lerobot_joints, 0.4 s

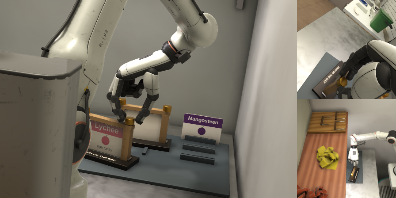R joints 22 24 95 9 95 -154, 562 -64 153, 2 4 -100, 1 100 4, 26, tips 22 43 176, 34 90 178, 9 90 177, -14 57 94, -30 56 84. Torso joints 555. Base. Camera -702 -246 563, 96 11 -27, 14 -98 12
{"j1.pos": 22.0, "j2.pos": 23.6, "j3.pos": 95.3, "j4.pos": 8.7, "j5.pos": 95.1, "j6.pos": -154.0, "grip.pos": 19, "thumb_x.pos": 21.6, "thumb_y.pos": 42.7, "thumb_z.pos": 176.2, "index_x.pos": 33.7, "index_y.pos": 90.1, "index_z.pos": 178.0, "middle_x.pos": 9.0, "middle_y.pos": 90.4, "middle_z.pos": 177.4, "ring_x.pos": -13.9, "ring_y.pos": 56.8, "ring_z.pos": 94.0, "little_x.pos": -30.0, "little_y.pos": 55.6, "little_z.pos": 84.4, "t1.pos": 555.2, "forward.pos": 0.0, "left.pos": 0.0, "turn_left.pos": 0.0}

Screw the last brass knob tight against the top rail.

{"j1.pos": 21.7, "j2.pos": 24.6, "j3.pos": 94.1, "j4.pos": 7.4, "j5.pos": 96.4, "j6.pos": -153.5, "grip.pos": 15, "thumb_x.pos": 21.7, "thumb_y.pos": 42.5, "thumb_z.pos": 176.2, "index_x.pos": 33.8, "index_y.pos": 86.0, "index_z.pos": 178.2, "middle_x.pos": 9.0, "middle_y.pos": 83.3, "middle_z.pos": 178.4, "ring_x.pos": -14.0, "ring_y.pos": 56.6, "ring_z.pos": 93.3, "little_x.pos": -29.8, "little_y.pos": 55.5, "little_z.pos": 84.3, "t1.pos": 555.2, "forward.pos": 0.0, "left.pos": 0.0, "turn_left.pos": 0.0}
